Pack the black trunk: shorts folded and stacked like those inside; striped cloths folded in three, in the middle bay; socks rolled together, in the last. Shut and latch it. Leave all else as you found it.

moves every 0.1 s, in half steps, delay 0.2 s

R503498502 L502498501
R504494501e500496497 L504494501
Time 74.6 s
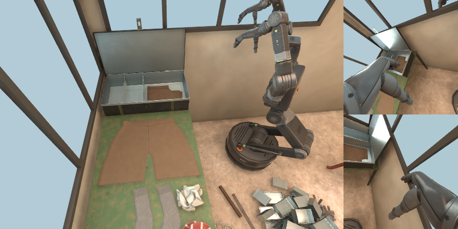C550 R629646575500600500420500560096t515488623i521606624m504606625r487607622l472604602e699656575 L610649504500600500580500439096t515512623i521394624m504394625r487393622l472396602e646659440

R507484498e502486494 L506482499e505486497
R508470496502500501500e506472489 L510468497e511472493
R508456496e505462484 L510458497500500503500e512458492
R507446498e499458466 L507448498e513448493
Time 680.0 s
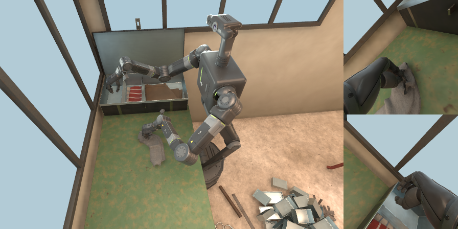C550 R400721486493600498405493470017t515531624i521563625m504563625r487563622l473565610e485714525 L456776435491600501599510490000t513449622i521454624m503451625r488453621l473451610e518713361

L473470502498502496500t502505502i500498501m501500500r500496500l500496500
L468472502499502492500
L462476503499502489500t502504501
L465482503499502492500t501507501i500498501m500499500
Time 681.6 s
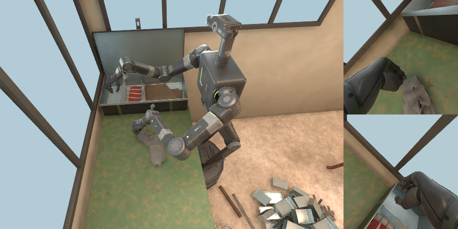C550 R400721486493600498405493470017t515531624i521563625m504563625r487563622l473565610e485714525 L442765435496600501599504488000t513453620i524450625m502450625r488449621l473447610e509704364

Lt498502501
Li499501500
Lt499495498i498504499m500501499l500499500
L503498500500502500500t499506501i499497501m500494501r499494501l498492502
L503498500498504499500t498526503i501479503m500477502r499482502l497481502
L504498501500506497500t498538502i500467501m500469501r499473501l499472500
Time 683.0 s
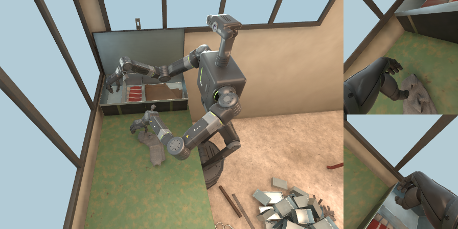C550 R400721486493600498405493470017t515531624i521563625m504563625r487563622l473565610e485714525 L444767436501600499598499479064t513493624i522414626m503414626r488415622l473413609e508703364

L504508501501508496500
L504508501500506497500t501500500m500501500
L503508500500506497500
L504510501498508496500
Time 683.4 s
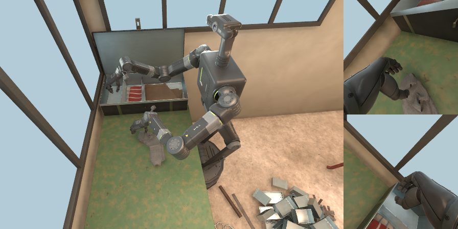C550 R400721486493600498405493470017t515531624i521563625m504563625r487563622l473565610e485714525 L444769436503600499596497474063t514492624i522414625m503414626r488415622l472412609e508702364

L503510500498506496500
L504512501500506497500
L503516500500506497500
L503520500498506496500
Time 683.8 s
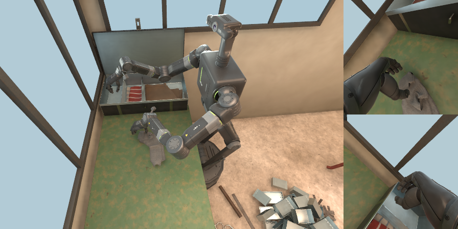C550 R400721486493600498405493470017t515531624i521563625m504563625r487563622l473565610e485714525 L444771436506600498595494469063t515492624i522414625m503415626r488414622l472412609e507702365

L503520500498506496500
L503520500500506497500
L503522500500504497500
L502520501500504497500
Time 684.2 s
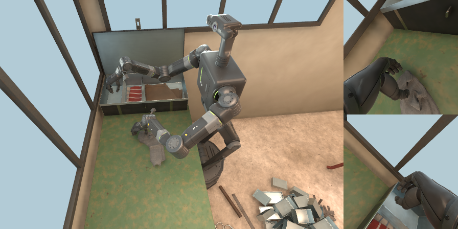C550 R400721486493600498405493470017t515531624i521563625m504563625r487563622l473565610e485714525 L445775436508600497593491466063t515492624i522414625m503415626r488414622l472412609e507703367

L502514501
hold
hold
hold
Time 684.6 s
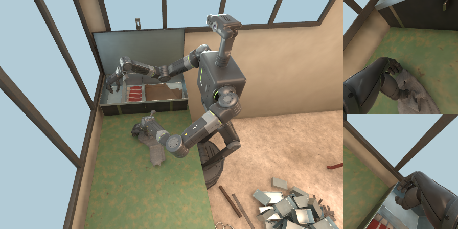C550 R400721486493600498405493470017t515531624i521563625m504563625r487563622l473565610e485714525 L445779436510599496592489463063t515492624i522414625m503415626r488414622l472412609e507705368

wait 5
L503504500
L503512500
L503514500
L500510500
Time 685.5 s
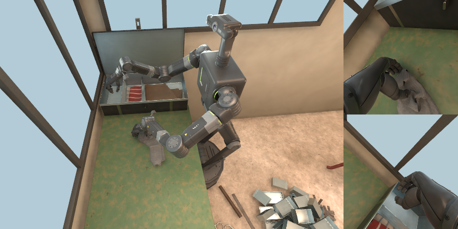C550 R400721486493600498405493470017t515531624i521563625m504563625r487563622l473565610e485714525 L445780436510599496592489463063t515492624i522414625m503415626r488414622l472412609e507705368

Lm501499500
Li499500500
L504504498498500499500
Lm500498500
